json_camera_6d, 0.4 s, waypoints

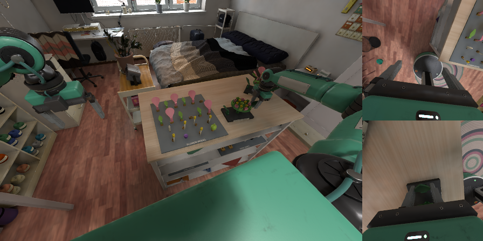R 482 -106 797, 0 65 76, 19 75 -64, 39. L -333 -5 404, -1 65 76, 93 -27 24, 110. Base. Camera 1450, 1 -65 -76
{"right": {"position": [0.482, -0.106, 0.797], "rotation": [0.982, -0.139, 0.124, 0.186, 0.746, -0.639], "gripper": 0.039}, "left": {"position": [-0.333, -0.005, 0.404], "rotation": [-0.363, -0.712, 0.602, 0.932, -0.271, 0.241], "gripper": 0.110}, "base": [0.000, 0.000, 0.000]}

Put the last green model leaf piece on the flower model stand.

{"right": {"position": [0.481, -0.105, 0.798], "rotation": [0.982, -0.139, 0.124, 0.186, 0.740, -0.646], "gripper": 0.054}, "left": {"position": [-0.332, -0.006, 0.404], "rotation": [-0.363, -0.711, 0.602, 0.932, -0.272, 0.240], "gripper": 0.110}, "base": [0.000, 0.000, 0.000]}
